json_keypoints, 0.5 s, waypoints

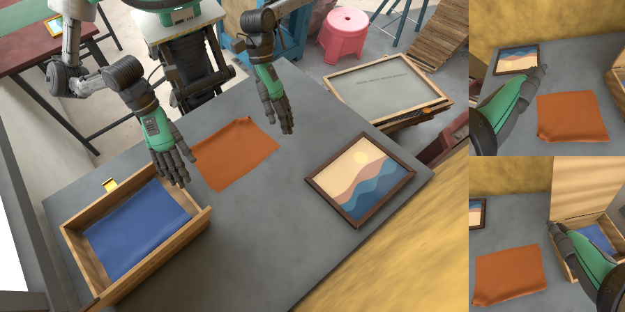R 464 -179 984, -4 47 -88, 87 -41 -26, 29, tips 56 104 74, 26 143 97, 4 153 102, -18 145 98, -40 123 85. L 466 10 983, -4 -48 -88, -88 -40 26, 29, tips 56 -104 74, 27 -143 97, 5 -153 102, -18 -145 97, -40 -123 85. Base. Camera 841 -214 1537, -45 19 -87, 48 88 -6
{"right": {"points": [468.7, -235.6, 1090.0, 442.6, -169.2, 990.5, 485.5, -189.5, 977.8], "thumb": [55.6, 104.1, 74.3], "index": [26.5, 143.2, 97.1], "middle": [4.0, 153.2, 102.4], "ring": [-17.8, 144.8, 97.6], "little": [-39.9, 122.7, 85.2]}, "left": {"points": [470.7, 67.6, 1088.7, 444.4, 0.4, 989.7, 487.4, 20.0, 977.1], "thumb": [55.9, -104.1, 74.0], "index": [26.8, -143.0, 96.7], "middle": [4.6, -153.1, 102.2], "ring": [-17.8, -144.8, 97.2], "little": [-39.6, -123.1, 85.0]}, "base": [0.0, 0.0, 0.000]}

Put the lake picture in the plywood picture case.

{"right": {"points": [467.6, -234.7, 1091.1, 441.6, -168.5, 991.4, 484.6, -189.1, 978.7], "thumb": [55.4, 104.1, 74.3], "index": [26.4, 143.9, 96.4], "middle": [3.9, 153.3, 102.3], "ring": [-17.8, 144.9, 97.1], "little": [-39.9, 122.8, 85.1]}, "left": {"points": [469.6, 68.5, 1089.5, 443.2, 1.0, 990.7, 486.5, 20.7, 978.0], "thumb": [55.7, -104.2, 73.9], "index": [26.7, -143.4, 97.4], "middle": [4.7, -153.2, 102.1], "ring": [-17.8, -145.1, 97.0], "little": [-39.4, -122.2, 85.0]}, "base": [23.4, 104.5, 0.146]}
